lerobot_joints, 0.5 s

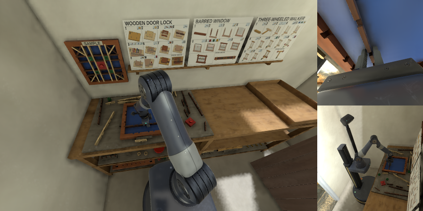R joints -24 53 88 -11 43 -57, 481 158 41, 0 -14 -99, 100 -1 0, 20. Torso joints 545. Base. Head -8 48. Camera 20 143 769, 66 -10 -74, -15 -99 0
{"j1.pos": -24.2, "j2.pos": 53.0, "j3.pos": 88.1, "j4.pos": -11.0, "j5.pos": 42.9, "j6.pos": -57.1, "grip.pos": 18, "t1.pos": 544.6, "forward.pos": 0.0, "left.pos": 0.0, "turn_left.pos": 0.0, "pan.pos": -8.5, "tilt.pos": 47.9}

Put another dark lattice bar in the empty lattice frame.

{"j1.pos": -14.7, "j2.pos": 47.2, "j3.pos": 86.1, "j4.pos": -8.8, "j5.pos": 48.4, "j6.pos": -53.4, "grip.pos": 19, "t1.pos": 544.8, "forward.pos": 0.1, "left.pos": 0.0, "turn_left.pos": 0.0, "pan.pos": -8.5, "tilt.pos": 47.9}
